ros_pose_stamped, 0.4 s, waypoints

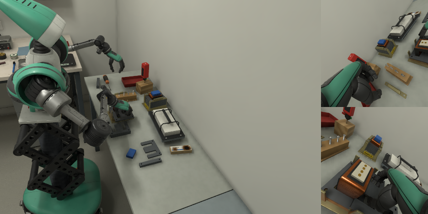R 404 10 55, 3 9 -100, 99 15 5, 35, tips 15 23 124, 24 73 125, 6 73 125, -10 42 56, -22 41 50. L 407 319 194, 1 0 -100, -96 30 -1, 29, tips 15 -25 124, 21 -69 126, 4 -69 125, -12 -70 122, -28 -72 109. Base. Camera 238 -1173 1005, 26 76 -59, 96 -26 8
right_pose: {position: {x: 0.4035, y: 0.0097, z: 0.0553}, orientation: {x: -0.650, y: -0.758, z: -0.046, w: 0.017}}
right_gripper: {position: 0.0349}
right_thumb: {thumb_x: 0.0149, thumb_y: 0.0232, thumb_z: 0.1240}
right_index: {index_x: 0.0235, index_y: 0.0731, index_z: 0.1251}
right_middle: {middle_x: 0.0059, middle_y: 0.0732, middle_z: 0.1252}
right_ring: {ring_x: -0.0099, ring_y: 0.0422, ring_z: 0.0561}
right_little: {little_x: -0.0221, little_y: 0.0415, little_z: 0.0505}
left_pose: {position: {x: 0.4066, y: 0.3194, z: 0.1939}, orientation: {x: -0.593, y: 0.805, z: -0.002, w: 0.005}}
left_gripper: {position: 0.0294}
left_thumb: {thumb_x: 0.0153, thumb_y: -0.0246, thumb_z: 0.1243}
left_index: {index_x: 0.0209, index_y: -0.0691, index_z: 0.1256}
left_middle: {middle_x: 0.0042, middle_y: -0.0689, middle_z: 0.1254}
left_ring: {ring_x: -0.0124, ring_y: -0.0699, ring_z: 0.1216}
left_little: {little_x: -0.0275, little_y: -0.0720, little_z: 0.1090}
base: {forward: 0.0000, left: 0.0000, turn_left: 0.000}

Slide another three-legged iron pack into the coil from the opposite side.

right_pose: {position: {x: 0.4006, y: 0.0271, z: 0.0585}, orientation: {x: -0.650, y: -0.758, z: -0.046, w: 0.017}}
right_gripper: {position: 0.0200}
right_thumb: {thumb_x: 0.0161, thumb_y: 0.0423, thumb_z: 0.1190}
right_index: {index_x: 0.0226, index_y: 0.0634, index_z: 0.1231}
right_middle: {middle_x: 0.0063, middle_y: 0.0650, middle_z: 0.1221}
right_ring: {ring_x: -0.0100, ring_y: 0.0419, ring_z: 0.0563}
right_little: {little_x: -0.0216, little_y: 0.0411, little_z: 0.0507}
left_pose: {position: {x: 0.4063, y: 0.3197, z: 0.1935}, orientation: {x: -0.593, y: 0.805, z: -0.002, w: 0.005}}
left_gripper: {position: 0.0296}
left_thumb: {thumb_x: 0.0153, thumb_y: -0.0247, thumb_z: 0.1243}
left_index: {index_x: 0.0209, index_y: -0.0690, index_z: 0.1257}
left_middle: {middle_x: 0.0041, middle_y: -0.0689, middle_z: 0.1254}
left_ring: {ring_x: -0.0124, ring_y: -0.0698, ring_z: 0.1217}
left_little: {little_x: -0.0274, little_y: -0.0722, little_z: 0.1090}
base: {forward: 0.0000, left: 0.0001, turn_left: 0.000}
